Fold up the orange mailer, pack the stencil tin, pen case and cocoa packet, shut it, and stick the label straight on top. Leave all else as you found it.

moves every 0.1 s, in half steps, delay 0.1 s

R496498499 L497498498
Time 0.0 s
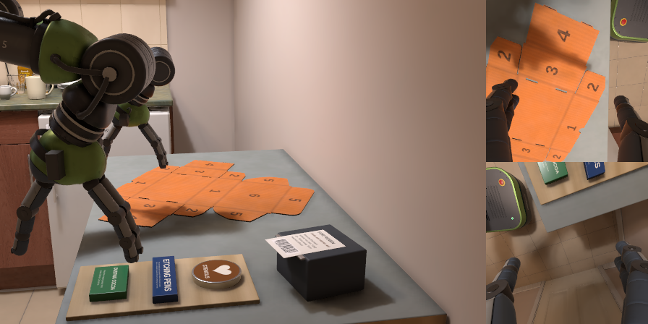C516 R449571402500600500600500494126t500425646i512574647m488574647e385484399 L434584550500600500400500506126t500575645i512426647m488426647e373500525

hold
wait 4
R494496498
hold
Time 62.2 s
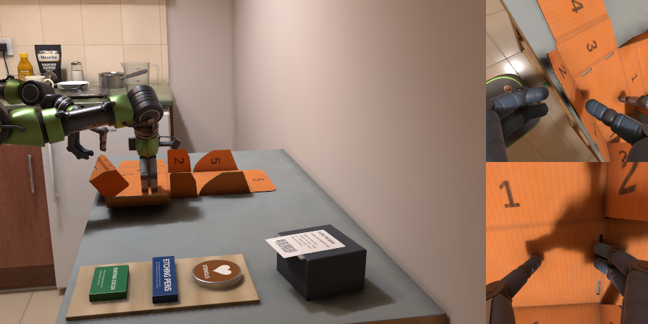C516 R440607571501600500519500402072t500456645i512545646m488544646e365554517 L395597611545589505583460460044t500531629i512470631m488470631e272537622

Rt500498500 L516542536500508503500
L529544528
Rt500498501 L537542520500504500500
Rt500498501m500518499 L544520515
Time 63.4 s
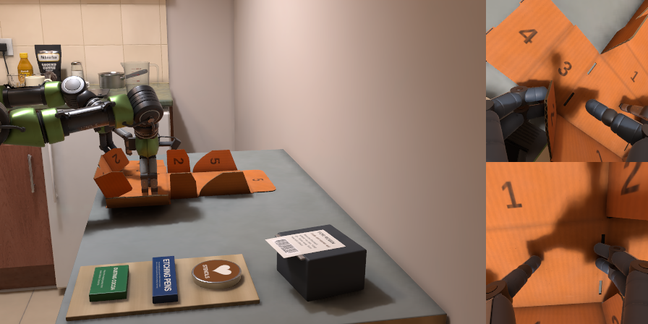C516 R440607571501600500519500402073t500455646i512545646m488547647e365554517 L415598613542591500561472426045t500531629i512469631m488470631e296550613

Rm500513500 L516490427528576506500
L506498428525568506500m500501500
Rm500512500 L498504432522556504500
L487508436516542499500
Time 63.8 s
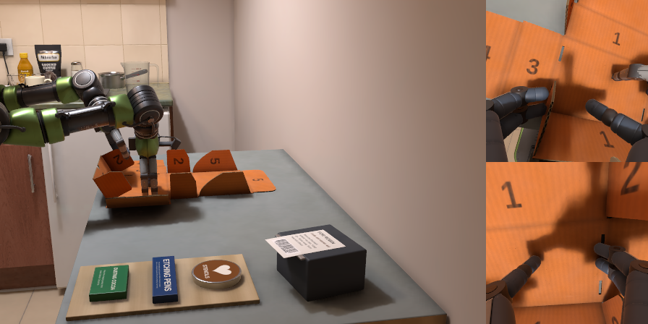C516 R440607571500600500519500402074t500455646i512545646m488547647e365554517 L417597602539592498527487405045t500531629i512470630m488468631e305553617

Rm500511500 L478510439512530494500m500503499
L467516444507516490500
Rm500510500 L463518448505508489500
L470514466m500503499
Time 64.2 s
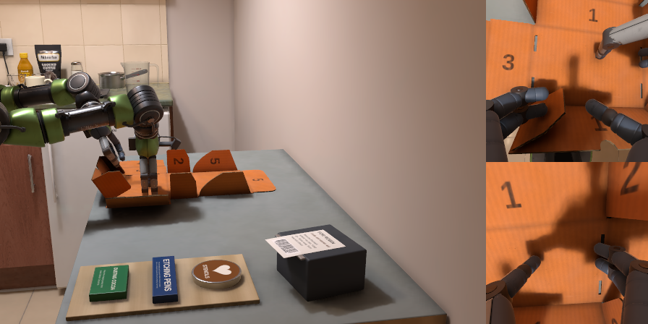C516 R440607571500600500519500402074t500454646i512545646m488546647e365554517 L413599592543590499514492401044t500531629i512470630m488469631e301552621

Rm500509500 L488502486
L516480522498500506500
L538456550497500515500m500502500
Rt500499500m500508501 L538434573496500522500
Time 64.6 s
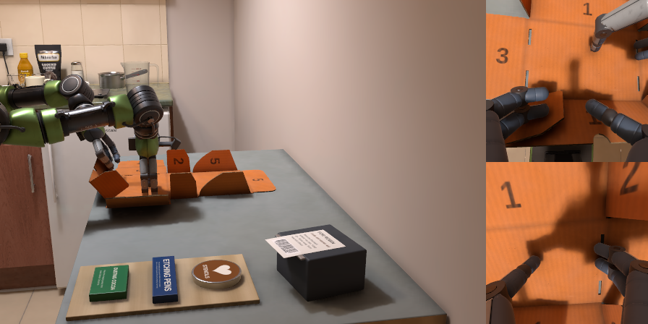C516 R440607571501600500519500402074t500454646i512544646m488546646e365554517 L413597594542591498513492401043t500531629i512470630m488471630e302552620

L524424582497500525500m500500501
Ri500499501m500508501 L505430575497500525500m500499500
R498508493m500507501 L501444563496500526500t500495500i500505500m500505500
R498480493 L533470549496498532500m500505500
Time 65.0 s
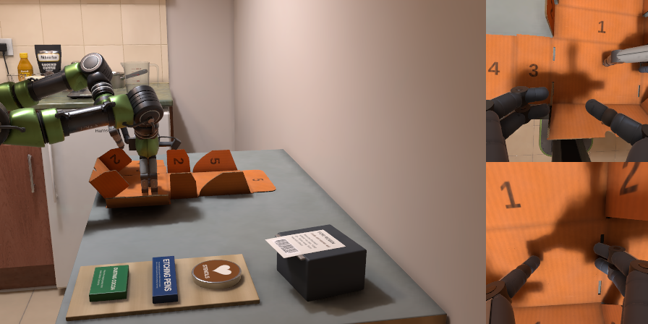C516 R440607570501600500519500402074t500454645i512544646m488546647e365554517 L416586606529596495514491401042t500531629i512471630m488472630e314555616

R495446496500502500500t500494500i500506501m500513500 L575492543496498539500
R487418508500512500500t500486500i500515500m500518499 L608506539497500545500t500495500i500505500m500505500
R475408521497524500500t500479500i500522500m500517499 L618510539496500546500t500495500i500505500m500503500
R464410528496532499500t500482500i500519499 L620512539497500545500t500497499i500502499m500502499
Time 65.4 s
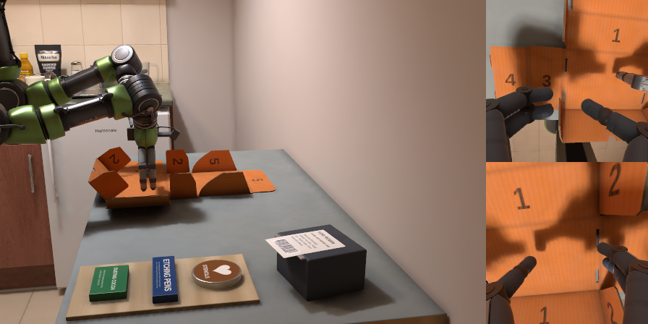C516 R438597571500600499513499401101t500442646i512556648m488563647e364554517 L430586613505600493516492402030t500524629i512477630m488478630e342555620

R457420528494536501500i500512499m500505500 L619514537495500544500t500491496i500507498m500507498
R449442515494542501500 L619518530497500542500t500497499i500502500m500502500
R441468499496548502500 L611520524496500539500t500500501i500500501m500500501
R435484487496554502500 L577516514497500528500
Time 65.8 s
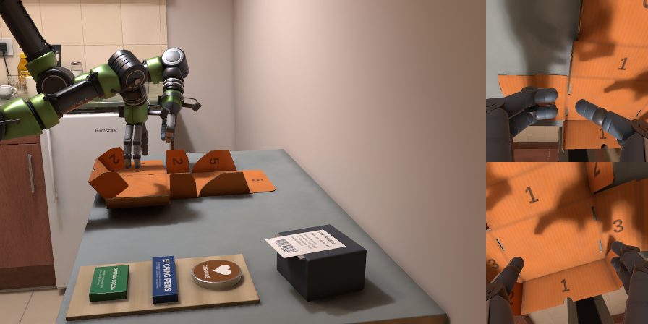C516 R431586575499600496490496401121t500430646i512568647m488569647e359555516 L450590618480598490518494402021t500519628i512480630m488481630e373544626

R431492482497556500500 L538508506499500514500t500503502m500498501
R430492481496558499500
R427492481494556501500
R429492482496554502500
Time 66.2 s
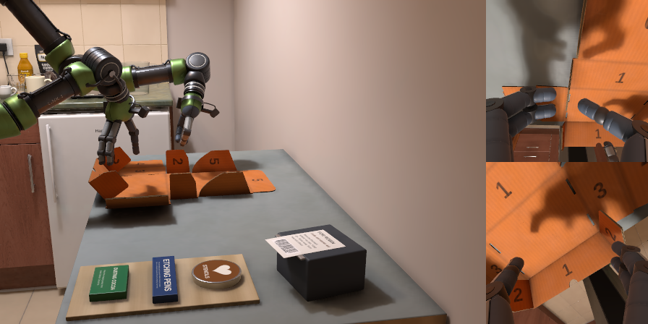C516 R419585572497600494459493409121t500430646i512568647m488569647e348556510 L455590619474596490518495402026t500522629i512479630m488480631e381539627

R436492483496548502500 L498500499
R455496487499532502500
hold
R490498497500506500500
